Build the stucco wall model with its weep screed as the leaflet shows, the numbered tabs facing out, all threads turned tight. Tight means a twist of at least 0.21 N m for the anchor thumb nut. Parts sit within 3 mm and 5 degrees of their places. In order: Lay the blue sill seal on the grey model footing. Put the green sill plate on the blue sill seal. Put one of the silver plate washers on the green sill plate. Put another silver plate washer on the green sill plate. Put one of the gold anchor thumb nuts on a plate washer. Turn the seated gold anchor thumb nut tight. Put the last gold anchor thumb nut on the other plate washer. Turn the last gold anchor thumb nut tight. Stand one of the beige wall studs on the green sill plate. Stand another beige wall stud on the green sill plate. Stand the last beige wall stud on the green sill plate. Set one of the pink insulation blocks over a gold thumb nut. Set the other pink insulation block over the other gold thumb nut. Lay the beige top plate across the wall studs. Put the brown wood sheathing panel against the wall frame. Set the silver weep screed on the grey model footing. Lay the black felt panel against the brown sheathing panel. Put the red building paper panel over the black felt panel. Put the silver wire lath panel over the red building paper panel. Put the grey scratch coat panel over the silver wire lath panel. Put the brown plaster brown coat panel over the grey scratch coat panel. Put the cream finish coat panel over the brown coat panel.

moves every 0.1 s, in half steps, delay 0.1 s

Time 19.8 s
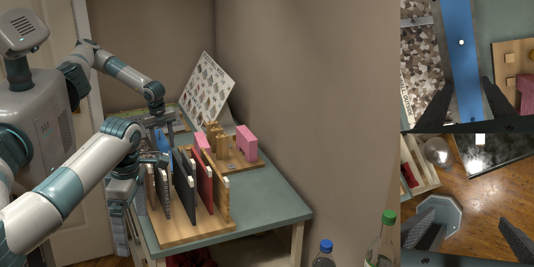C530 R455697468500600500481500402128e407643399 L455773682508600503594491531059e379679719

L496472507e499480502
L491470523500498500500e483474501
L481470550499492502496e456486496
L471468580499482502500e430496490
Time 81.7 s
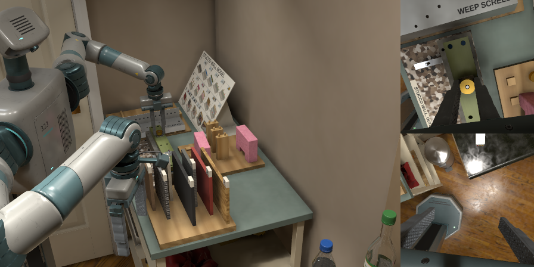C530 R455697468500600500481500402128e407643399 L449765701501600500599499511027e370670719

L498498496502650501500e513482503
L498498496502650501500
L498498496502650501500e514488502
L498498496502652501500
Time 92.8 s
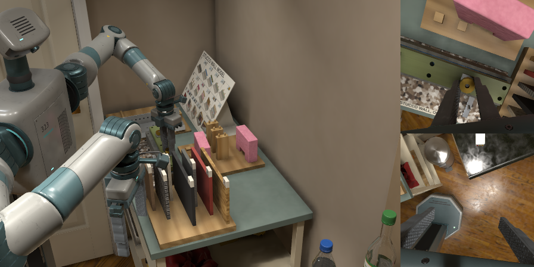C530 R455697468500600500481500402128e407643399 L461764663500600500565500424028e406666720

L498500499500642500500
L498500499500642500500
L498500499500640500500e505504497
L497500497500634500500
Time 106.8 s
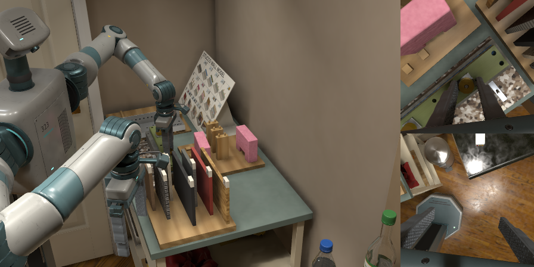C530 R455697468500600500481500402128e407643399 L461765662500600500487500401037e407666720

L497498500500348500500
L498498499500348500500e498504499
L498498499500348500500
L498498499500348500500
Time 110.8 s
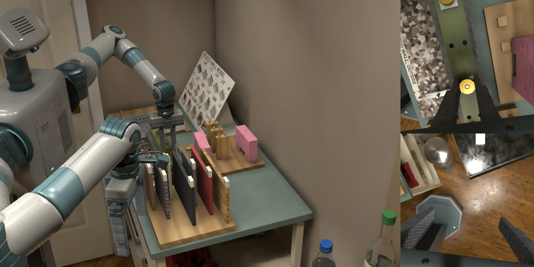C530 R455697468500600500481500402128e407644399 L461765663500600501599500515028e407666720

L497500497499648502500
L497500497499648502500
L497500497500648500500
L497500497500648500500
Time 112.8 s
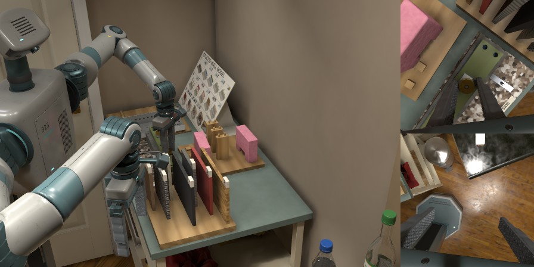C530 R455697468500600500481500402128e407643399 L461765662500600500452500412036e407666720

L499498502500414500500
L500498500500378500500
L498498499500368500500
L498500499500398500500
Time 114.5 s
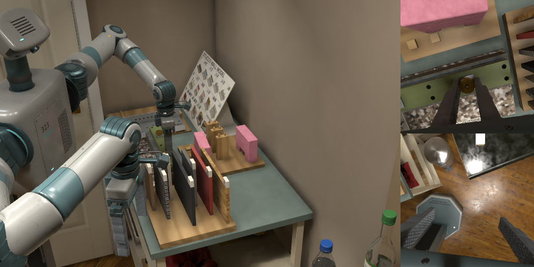C530 R455697468500600500481500402128e407643399 L461765663499600500513500401028e407666720

L497498497500564500500
hold
hold
hold
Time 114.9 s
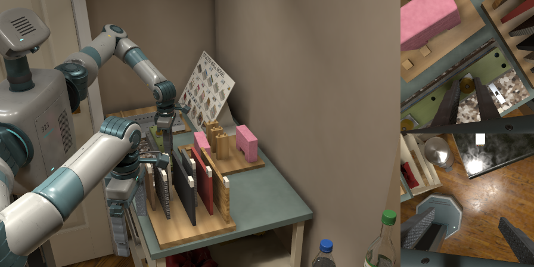C530 R455697468500600500481500402128e407643399 L461765663499600500483500401028e407665719

hold
hold
L498498499498504499510
L498498499498504499509
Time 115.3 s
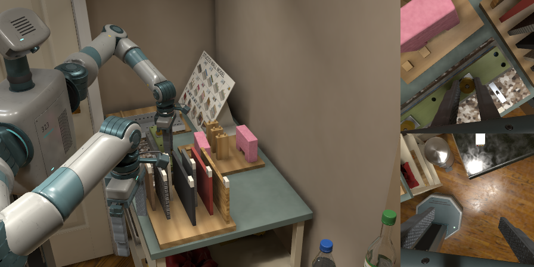C530 R455697468500600500481500402128e407643399 L461765663499600500481500402033e407665719

L498496499
Re502498501 L497486500e494506500
L499472502e487506500
L505464510
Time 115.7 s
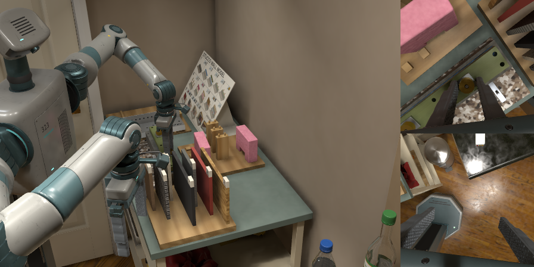C530 R455697468500600500481500402128e407643399 L461765663500600500480500402037e407665720

L513460522500500500497
L529456546500494500500
L551448570503486500500
L568444590501476498500
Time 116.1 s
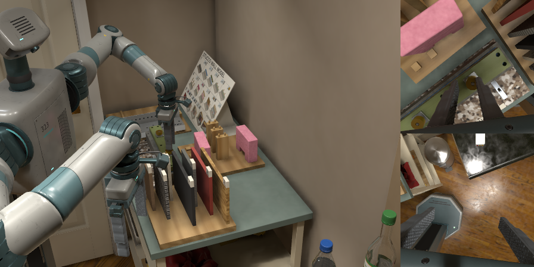C530 R455697468500600500481500402128e407643399 L464759666500600499481499402034e403666720

L582442598500466500500
L592448602500460500500
L600454601500458500500
L607466599501458498500
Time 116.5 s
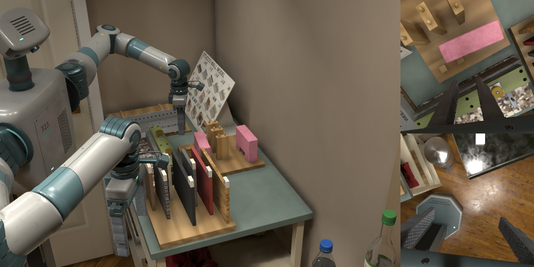C530 R455697468500600500481500402128e407643399 L477751681500600499498499400034e402665720

L611474597501456498500
L613486596501458498500
L608494592501460498500
L593500579503470500500
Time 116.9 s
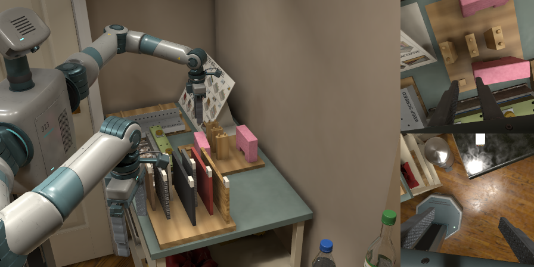C530 R455697468500600500481500402128e407643399 L494747696500600499520499402034e411665719

L572504561
L544514538
L521520518
L506518508501498498500
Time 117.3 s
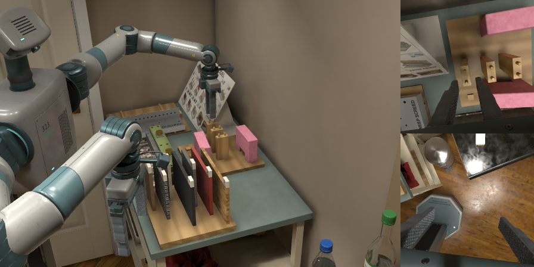C530 R455697468500600500481500402128e407643399 L505748706499600499530500405034e422665716

L499512502
L497504500
L498500499501500498500
hold
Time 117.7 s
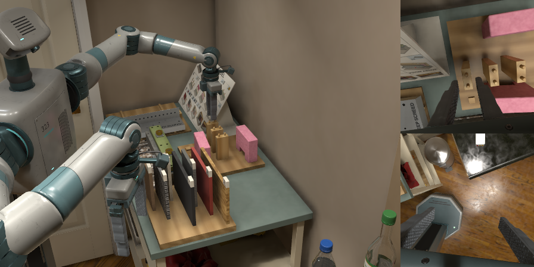C530 R455697468500600500481500402128e407643399 L506751706500600500531500405034e423665716

hold
L497510497
L497526497
L496546499
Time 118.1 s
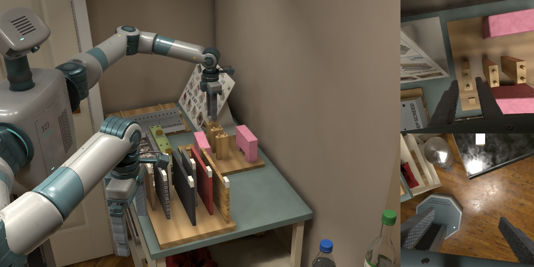C530 R455697468500600500481500402128e407643399 L506751706500600500531500405034e423665716

L496558499
L497558500
L498552499
L498534499
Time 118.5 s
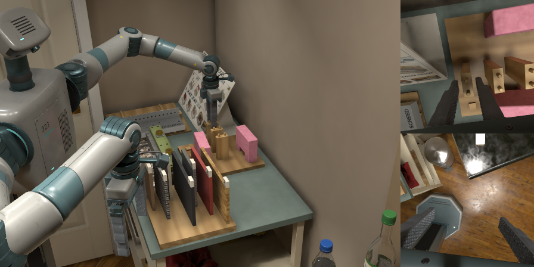C530 R455697468500600500481500402128e407643399 L506760707500600500531500405034e424666715

hold
hold
hold
hold
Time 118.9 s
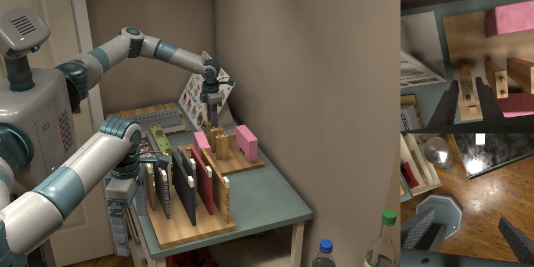C530 R455697468500600500481500402128e407643399 L506764706500600500531500405034e426667715

L497496497501500498466
hold
hold
hold
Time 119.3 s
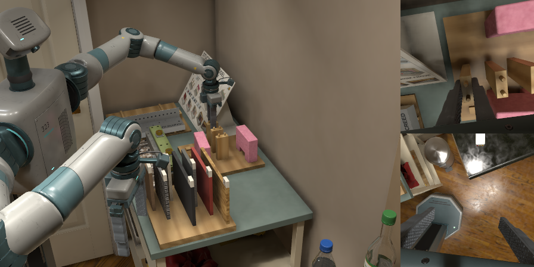C530 R455697468500600500481500402128e407643399 L506764706500600500531500405019e425667715

L498490499
L498476499
L496464499
L492456501
L475452502
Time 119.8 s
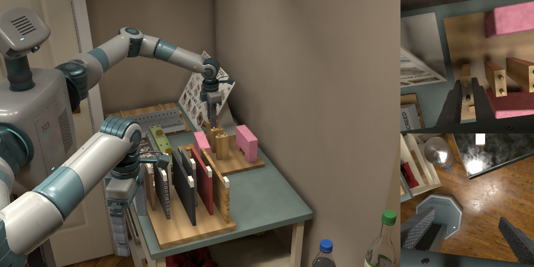C530 R455697468500600500481500402128e407643399 L506761706501600501531500405019e425667715

L449448507
L422440512
Re502498501 L399434517e396494524
L383430521e378498523
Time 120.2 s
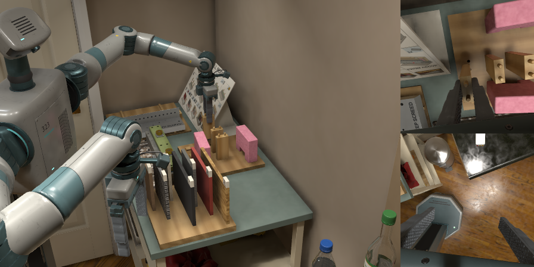C530 R455697468500600500481500402128e407643399 L500754707501600501531500405019e417665717

L376430523e372508517
L370438529
L368446532
L364458534499500502500
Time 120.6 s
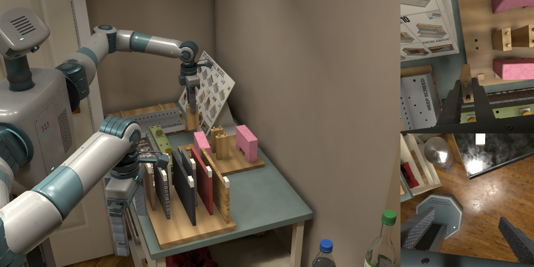C530 R455697468500600500481500402128e407642399 L482744711501600501531500405019e398665721

L359468533e360506491
L358478529e365506485
L359486524e366506478
L373494520e382504476
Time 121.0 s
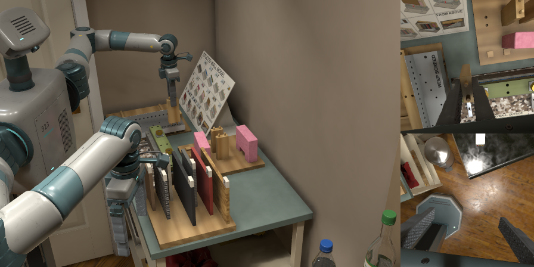C530 R455697468500600500481500402128e407642399 L462738717501600500531500405019e376666720

L396498514e404502477
L430506509e436502482
L461516503e467504490
L482520500
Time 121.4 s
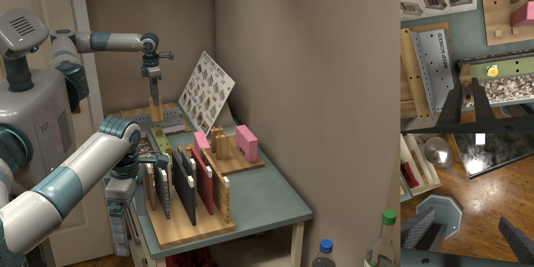C530 R455697468500600500481500402128e407643399 L445738719501600500531500405019e359667716

L493516499
hold
hold
hold
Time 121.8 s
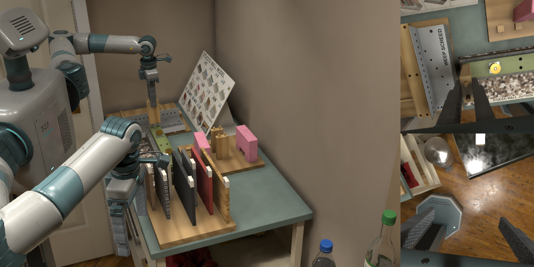C530 R455697468500600500481500402128e407642399 L443741720500600500531500405019e357667716

hold
hold
L498504499
L498510499500502500500
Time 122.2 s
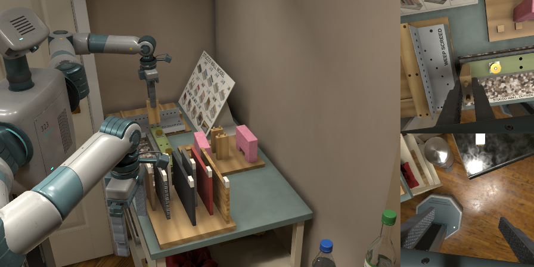C530 R455697468500600500481500402128e407642399 L442741720501600500531500405019e357667716

L497518500
L497522500
L497524500
L498524499
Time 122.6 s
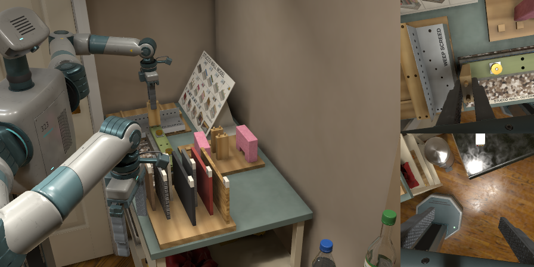C530 R455697468500600500481500402128e407642399 L443744720500600500530500405019e358667716

hold
hold
L497502497
hold
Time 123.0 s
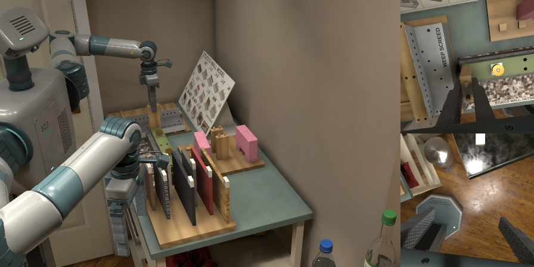C530 R455697468500600500481500402128e407642399 L443747720500600500530500405019e358667716

L497500497500500500500
hold
L497500497499500502513
hold
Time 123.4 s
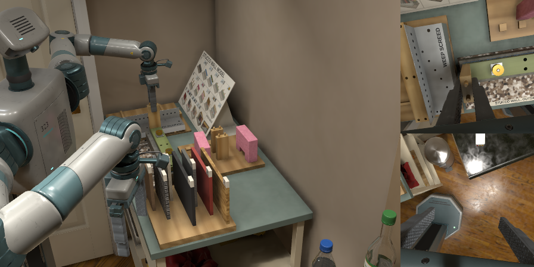C530 R455697468500600500481500402128e407642399 L443747720500600500530500405019e358667716

hold
hold
L498494499
L498480499e500504500
L498460499e496502499
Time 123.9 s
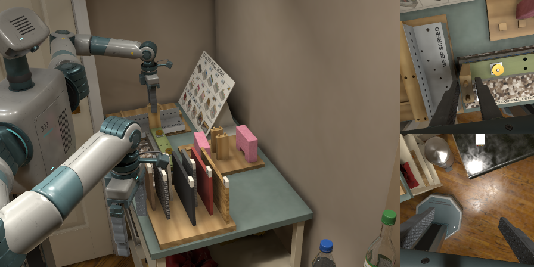C530 R455697468500600500481500402128e407642399 L443747720500600500530500405032e359667716

L498436499e496498499
L504416498501500498503e504490501
L529416491e529490509
L561426481
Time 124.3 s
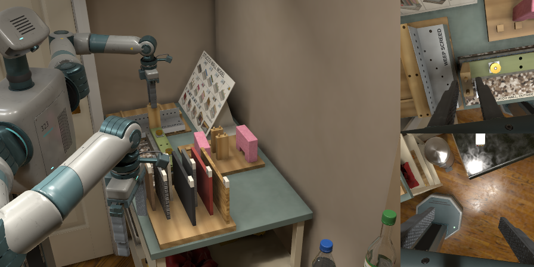C530 R455697468500600500481500402128e407642399 L443739720500600500530500405035e358667716

L600446469
L627466461
L642490453e649490522
L645510447e654498513
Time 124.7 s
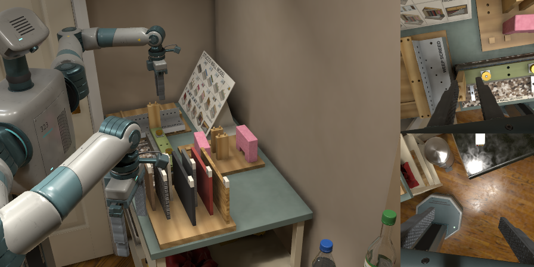C530 R455697468500600500481500402128e407643399 L455730716500600500530500405035e370665719

L641530439
L637542435498498499500
L634550435
L632554434
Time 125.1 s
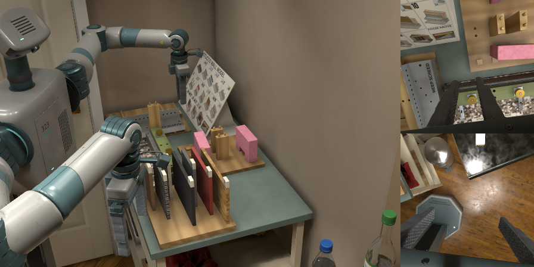C530 R455697468500600500481500402128e407642399 L477733708499600500530500405035e393664721

L632556434
L629556434
L615550442
L593542453
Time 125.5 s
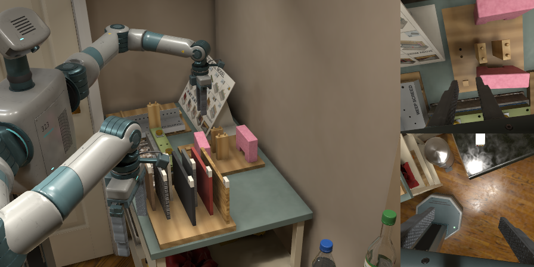C530 R455697468500600500481500402128e407642399 L498742698499600499531500405035e416664718

L557536470
L530532483
L508522494
hold
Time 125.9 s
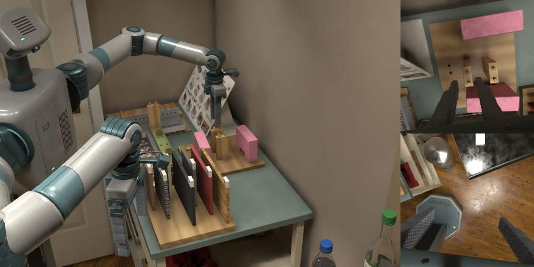C530 R455697468500600500481500402128e407642399 L510748692499600499531500405035e429666714

hold
hold
hold
L498512499501500498500
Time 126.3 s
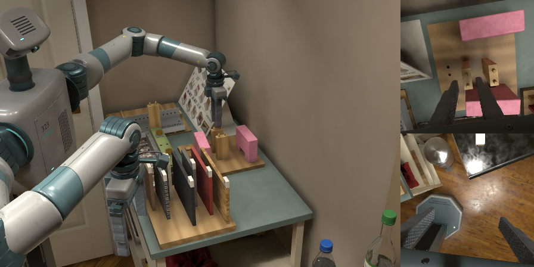C530 R455697468500600500481500402128e407642399 L510750692500600499531499405035e429666713

L498528499
L498548499
L498560499
L498560499
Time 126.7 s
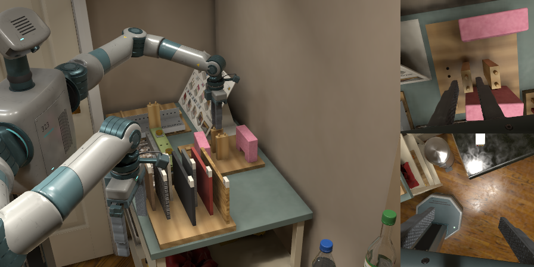C530 R455697468500600500481500402128e407642399 L510755692500600500531500405035e430667713

L497552497
L497536497
hold
hold
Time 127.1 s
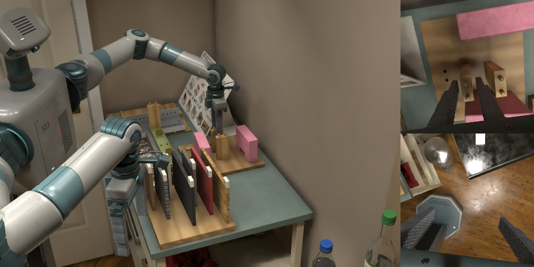C530 R455697468500600500481500402128e407642399 L511763692500600500531500405035e431668712

hold
hold
L497496500500500500465
hold
hold
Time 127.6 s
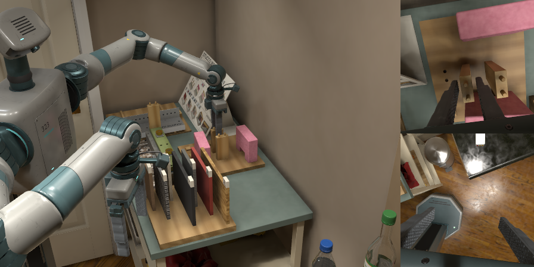C530 R455697468500600500481500402128e407642399 L510764692500600500531500405023e432669712

hold
L498488499
L498474499
L497462500
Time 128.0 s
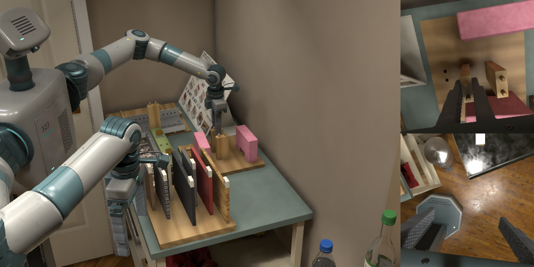C530 R455697468500600500481500402128e407642399 L510763692500600500531500405019e431669712

L495454506
L489444519
L476432540
L459420554
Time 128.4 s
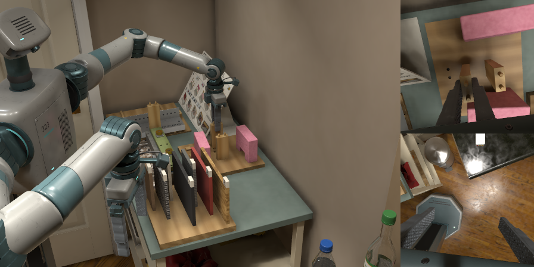C530 R455697468500600500481500402128e407642399 L510756694500600500531500405019e430667713

L435412561
L410416544
L387426519e390490527
Re504506501 L371444488e383498524
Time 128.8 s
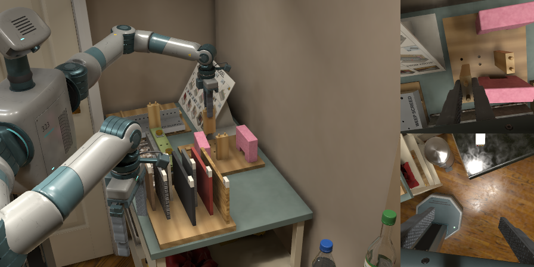C530 R455697468500600500481500402128e407642399 L501744702501600500531500405019e419665717

L365460461
L363474442
L362484430
L366492423
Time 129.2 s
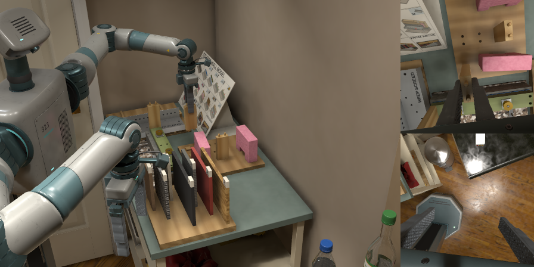C530 R455697468500600500481500402128e407643399 L480738697501600501531500405019e400664720

Re502498501 L369496420e408504500
L382502423
L403504436
L431510455
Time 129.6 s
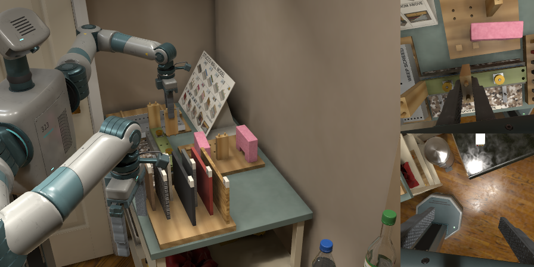C530 R455697468500600500481500402128e407643399 L461737686501600501531500405019e385664721

L460518473
L482522487
hold
hold
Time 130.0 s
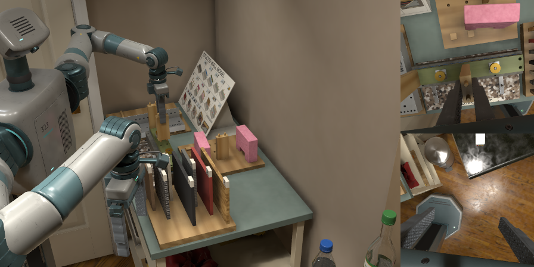C530 R455697468500600500481500402128e407643399 L455740682500600500531500405019e379664720

hold
hold
L497504497
L497510497
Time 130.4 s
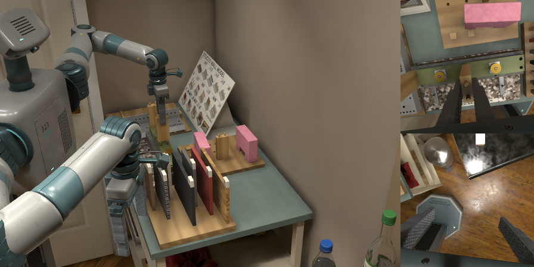C530 R455697468500600500481500402128e407643399 L455741682500600500531500405019e379664720

L497518497
L497522497
L497526497
L498524499
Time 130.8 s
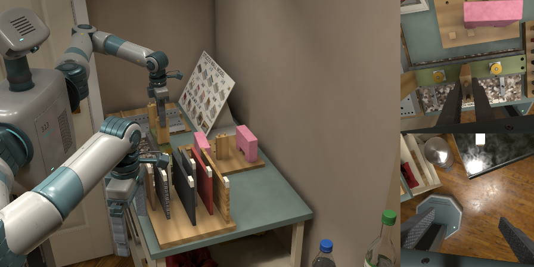C530 R455697468500600500481500402128e407643399 L455744682500600500531500405019e380664720

L498516499
L497508500
hold
hold
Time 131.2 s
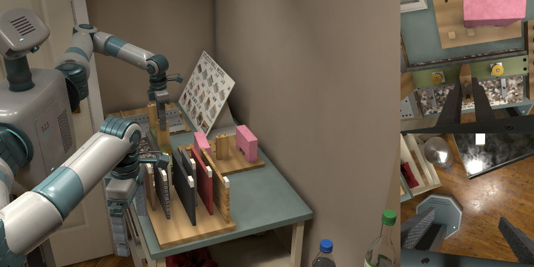C530 R455697468500600500481500402128e407643399 L455747682500600500531500405019e381663721

L497500500500500500513
hold
hold
L498498499
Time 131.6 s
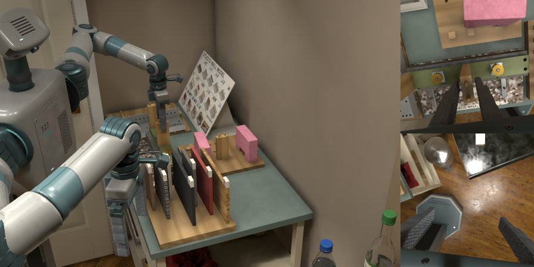C530 R455697468500600500481500402128e407643399 L455747682500600500531500405032e380663721

L497494497
L497482497e498504499
L498466499e494508500
L498444499
L500428500
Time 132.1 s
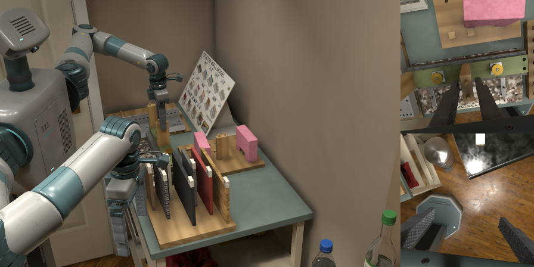C530 R455697468500600500481500402128e407643399 L455745682500600500531500405032e380664720

L510430503
L528442508500500500503
L562454513500500503500
L594464517499500507500
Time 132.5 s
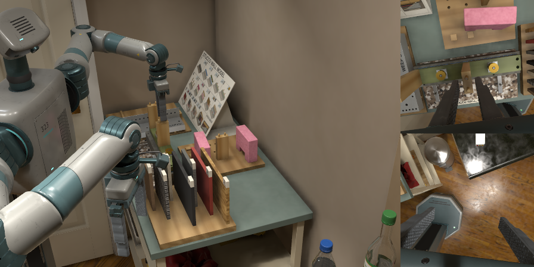C530 R455697468500600500481500402128e407643399 L456735682500600500531500405035e380664720

L620484510497500513500
L632506502494500516500
L636528492494500519500
L634540485494500519500
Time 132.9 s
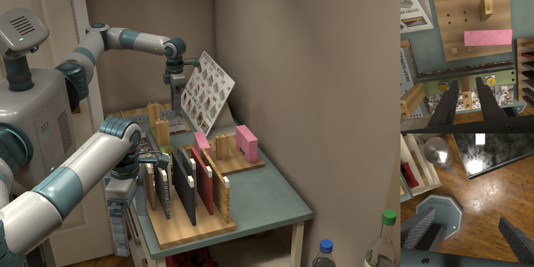C530 R455697468500600500481500402128e407643399 L472732684495600498531500405035e398663721

L632546481494500519500
L632548478496500517500e669512449
L631548475496500517500e667512437
L629546475496500515500e657512429
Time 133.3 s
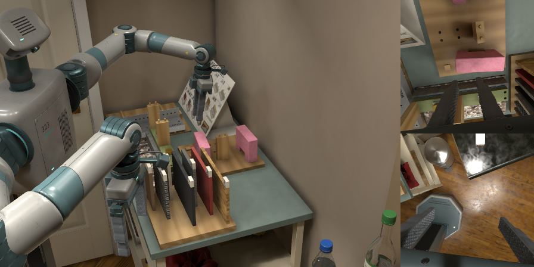C530 R455697468500600500481500402128e407643399 L493738682484599494531500405035e424665715

L610540478
L588534483
L553530490
L525530495501500498500
